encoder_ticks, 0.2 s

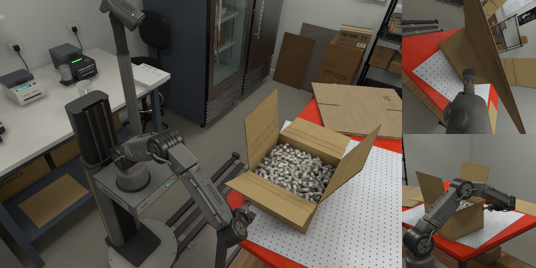R joints 3 45 -6 76 65 97 -19, 594 110 273, -20 91 -37, 23 41 88, 40. Torso joints 546. Base. Camera 844 -506 1149, -46 60 -65, 79 62 1
2082,2560,1977,2912,2786,3148,1836,40,546,0,0,2048

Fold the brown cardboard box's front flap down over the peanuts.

2079,2555,1994,2896,2802,3161,1850,40,546,0,0,2048
